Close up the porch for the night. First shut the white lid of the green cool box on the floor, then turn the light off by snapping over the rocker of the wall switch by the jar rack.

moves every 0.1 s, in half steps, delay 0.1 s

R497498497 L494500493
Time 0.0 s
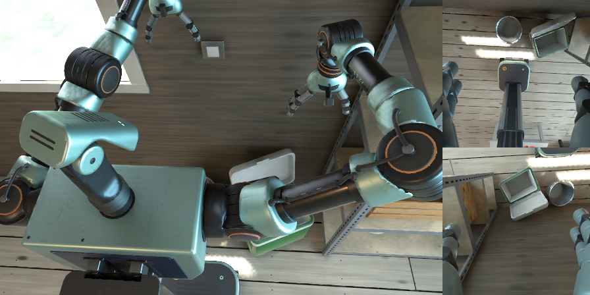C558 R551677388500600500400500507126t500425646i512574647m488574647e563611309 L451665451500600500600500493126t500575645i512426647m488426647e415633385

R497500497
R497504497e498504504 L496506494e500508500
R497510497e497510503 L496514494e500516500
R497518497e497518503 L496520494e500524500
R497524497e497524503 L494526493e500528500
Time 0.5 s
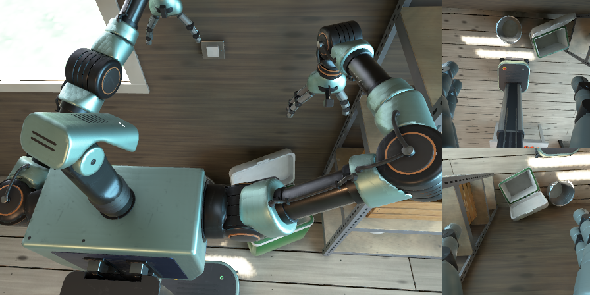C558 R551679388500600500400500507126t500425646i512574647m488574647e563613309 L451666451500600500600500493126t500575645i512426647m488426647e415634385

R497532497e498532504 L494532493e500536500
R497538497e498538504 L494538493e500542500
R499542497e500542504 L495544496e499546502
R497548497e502546505 L496552494e501548503
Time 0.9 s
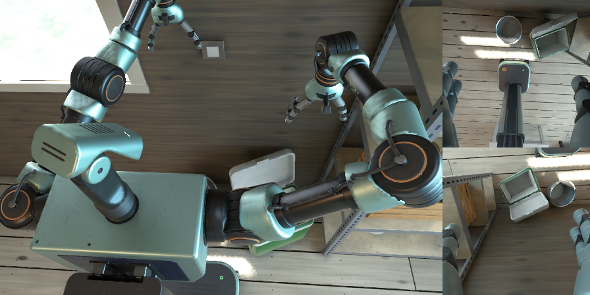C558 R551686388500600500400500507126t500425646i512574647m488574647e563620309 L451673451500600500600500493126t500575645i512426647m488426647e415641385

R497552497e502548505 L496554494e501550503
R497550497e500548504 L494552493e499550502
R499544497e498544504 L494546493e499548502
R497544497e498544504 L494546493e499548502
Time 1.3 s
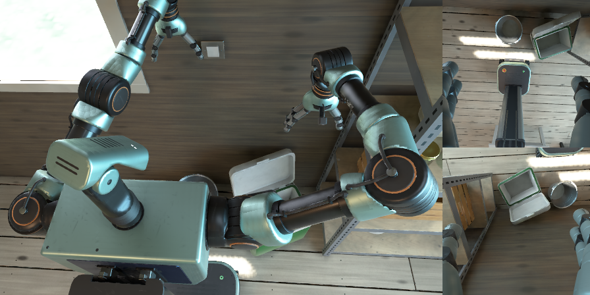C558 R551697388500600500400500507126t500425646i512574647m488574647e564630309 L451684452500600499600500493126t500575645i512426647m488426647e416651385

R497546497e498546504 L495548491e501550503
R497546497e498544504 L495548491e500550500
R499544497e498542504 L496544494e500548500
R499546497e500544504 L496548494e499548502
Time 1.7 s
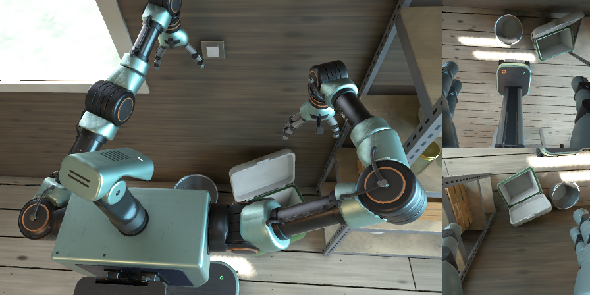C558 R551707388500600500400500507126t500425646i512574647m488574647e564640309 L451694451500600499600500493126t500575645i512426647m488426647e416661385

R497548497e500546504 L494550493e499550502
R497546497e498544504 L494548493e499550502
R497542497e497542503 L494544493e500548500
R497542497e497542503 L494544493e500548500
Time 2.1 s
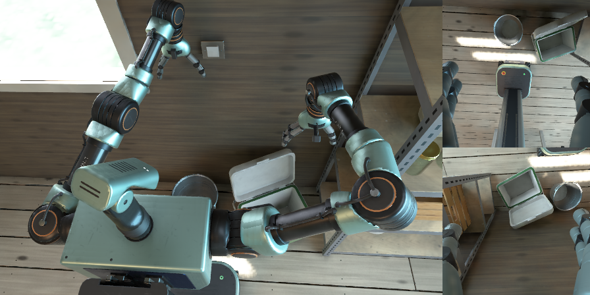C558 R551717388500600500400500507126t500425646i512574647m488574647e564650309 L451704452500600499600500493126t500575645i512426647m488426647e416671385

R497544497e498544504 L494546493e500548500
R497546497e500546504 L496548494e500550500
R499546497e500546504 L496550494e500550500
R499544497e498544504 L496546494e500548500
